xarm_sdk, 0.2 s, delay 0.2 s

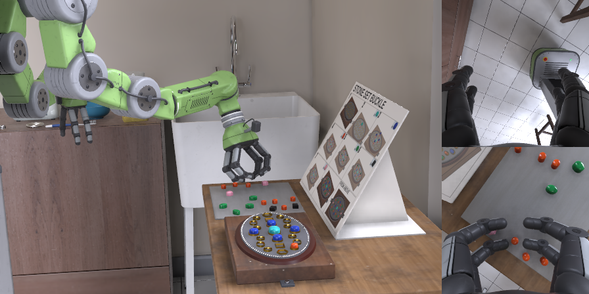R 559 -140 28, 9 -41 -91, -98 -21 0, 21, tips 18 -19 130, 18 19 130, -18 18 131, -18 -18 130. L 277 427 86, 0 0 -100, 0 -100 0, 126, tips 18 74 147, 18 -74 147, -18 -74 147, -18 74 147. Base. Camera -367 -1688 541, 46 86 -23, 87 -48 -4
right.set_servo_cartesian([559.3, -140.0, 28.0, 179.8, -25.0, -77.9])
right.set_gripper_position(143)
right.move_thumb(18.4, -18.6, 130.4)
right.move_index(18.4, 18.7, 130.4)
right.move_middle(-18.4, 18.4, 130.5)
right.move_ring(-18.4, -18.2, 130.5)
left.set_servo_cartesian([277.2, 427.0, 86.4, -180.0, 0.1, 0.0])
left.set_gripper_position(850)
left.move_thumb(18.4, 74.0, 146.6)
left.move_index(18.4, -74.1, 146.5)
left.move_middle(-18.4, -74.1, 146.5)
left.move_ring(-18.4, 74.1, 146.5)
base.move(0.0, 0.0, 0.0)

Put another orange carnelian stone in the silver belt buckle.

right.set_servo_cartesian([561.1, -139.4, 18.4, 180.0, -24.9, -77.9])
right.move_thumb(18.4, -18.5, 130.4)
right.move_index(18.4, 18.8, 130.3)
right.move_middle(-18.4, 19.0, 130.4)
right.move_ring(-18.4, -17.9, 130.8)
left.set_servo_cartesian([277.5, 427.2, 86.2, -179.9, 0.1, 0.0])
base.move(0.1, -0.3, 0.0)
